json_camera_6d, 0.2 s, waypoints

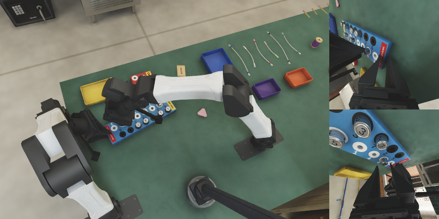R -155 41 884, -57 37 73, 1 90 -44, 31. L -211 93 884, 53 1 85, -66 63 41, 19. Camera 870, 6 -44 -90
{"right": {"position": [-0.155, 0.041, 0.884], "rotation": [0.821, 0.248, 0.514, 0.007, 0.896, -0.443], "gripper": 0.031}, "left": {"position": [-0.211, 0.093, 0.884], "rotation": [0.527, 0.777, -0.344, -0.663, 0.629, 0.406], "gripper": 0.019}}

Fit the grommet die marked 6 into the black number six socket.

{"right": {"position": [-0.155, 0.041, 0.884], "rotation": [0.820, 0.249, 0.516, 0.007, 0.897, -0.443], "gripper": 0.031}, "left": {"position": [-0.211, 0.093, 0.884], "rotation": [0.527, 0.777, -0.345, -0.664, 0.630, 0.404], "gripper": 0.018}}
